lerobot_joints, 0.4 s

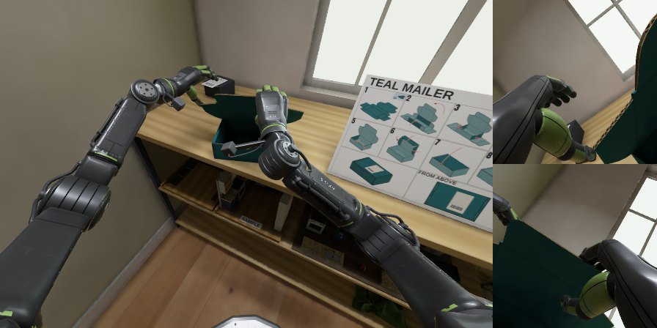R joints 48 19 -49 112 -29 -67 59, 609 -64 1052, 87 0 -49, 49 -1 87, 38, tips 15 20 124, 20 73 126, 4 73 126, -13 74 121, -27 76 109. L joints 68 19 -36 53 86 -35 -41, 761 100 1036, 56 -46 -69, -53 44 -72, 84, tips 15 3 124, 21 -96 125, 4 -96 125, -13 -97 122, -27 -97 106. Torso joints 349. Base. Camera 106 -3 1322, 72 -3 -70, -4 -100 0
{"right_j1.pos": 47.6, "right_j2.pos": 19.1, "right_j3.pos": -49.1, "right_j4.pos": 112.0, "right_j5.pos": -28.7, "right_j6.pos": -67.2, "right_j7.pos": 58.8, "right_grip.pos": 40, "right_thumb_x.pos": 14.8, "right_thumb_y.pos": 20.2, "right_thumb_z.pos": 124.1, "right_index_x.pos": 20.2, "right_index_y.pos": 73.2, "right_index_z.pos": 125.5, "right_middle_x.pos": 4.4, "right_middle_y.pos": 73.1, "right_middle_z.pos": 125.7, "right_ring_x.pos": -12.8, "right_ring_y.pos": 73.9, "right_ring_z.pos": 121.4, "right_little_x.pos": -27.5, "right_little_y.pos": 75.9, "right_little_z.pos": 109.4, "left_j1.pos": 68.4, "left_j2.pos": 18.7, "left_j3.pos": -35.9, "left_j4.pos": 53.5, "left_j5.pos": 86.5, "left_j6.pos": -35.1, "left_j7.pos": -41.0, "left_grip.pos": 87, "left_thumb_x.pos": 14.8, "left_thumb_y.pos": 2.8, "left_thumb_z.pos": 124.2, "left_index_x.pos": 21.1, "left_index_y.pos": -96.4, "left_index_z.pos": 125.5, "left_middle_x.pos": 4.0, "left_middle_y.pos": -96.0, "left_middle_z.pos": 125.5, "left_ring_x.pos": -12.8, "left_ring_y.pos": -96.8, "left_ring_z.pos": 121.8, "left_little_x.pos": -27.5, "left_little_y.pos": -97.3, "left_little_z.pos": 105.9, "t1.pos": 349.3, "forward.pos": 0.0, "left.pos": 0.0, "turn_left.pos": 0.0}

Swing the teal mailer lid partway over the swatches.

{"right_j1.pos": 47.1, "right_j2.pos": 19.4, "right_j3.pos": -49.2, "right_j4.pos": 113.4, "right_j5.pos": -28.4, "right_j6.pos": -67.6, "right_j7.pos": 58.4, "right_grip.pos": 39, "right_thumb_x.pos": 14.5, "right_thumb_y.pos": 20.3, "right_thumb_z.pos": 124.4, "right_index_x.pos": 21.2, "right_index_y.pos": 71.2, "right_index_z.pos": 125.5, "right_middle_x.pos": 4.4, "right_middle_y.pos": 73.0, "right_middle_z.pos": 125.7, "right_ring_x.pos": -12.8, "right_ring_y.pos": 73.8, "right_ring_z.pos": 121.4, "right_little_x.pos": -27.2, "right_little_y.pos": 75.5, "right_little_z.pos": 109.1, "left_j1.pos": 68.5, "left_j2.pos": 18.6, "left_j3.pos": -35.8, "left_j4.pos": 53.2, "left_j5.pos": 86.6, "left_j6.pos": -35.2, "left_j7.pos": -41.3, "left_grip.pos": 87, "left_thumb_x.pos": 14.9, "left_thumb_y.pos": 3.2, "left_thumb_z.pos": 124.0, "left_index_x.pos": 21.0, "left_index_y.pos": -95.8, "left_index_z.pos": 125.2, "left_middle_x.pos": 4.0, "left_middle_y.pos": -96.2, "left_middle_z.pos": 125.5, "left_ring_x.pos": -12.1, "left_ring_y.pos": -97.5, "left_ring_z.pos": 121.3, "left_little_x.pos": -27.4, "left_little_y.pos": -97.5, "left_little_z.pos": 106.4, "t1.pos": 349.3, "forward.pos": 5.9, "left.pos": 5.8, "turn_left.pos": -0.8}
